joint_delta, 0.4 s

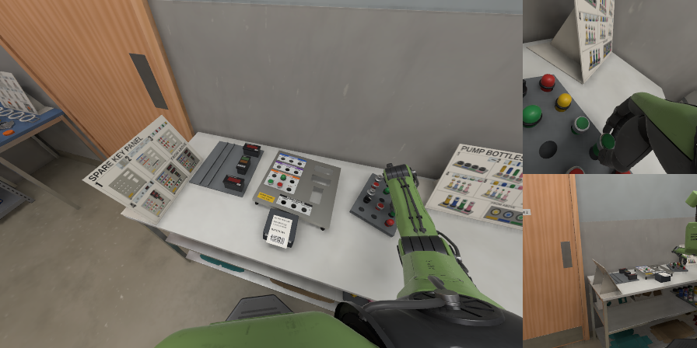R joints 24 42 58 -93 95, 422 -613 69, -1 -1 -100, -45 -89 1, 22, tips 16 29 124, 24 67 125, 6 65 125, -10 41 58. Torso joints 830. Base. Camera 127 -9 721, 64 -7 -76, -10 -99 0

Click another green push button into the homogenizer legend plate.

R519502579438450485t501513496i499494498m500492497r500501498 B500500500
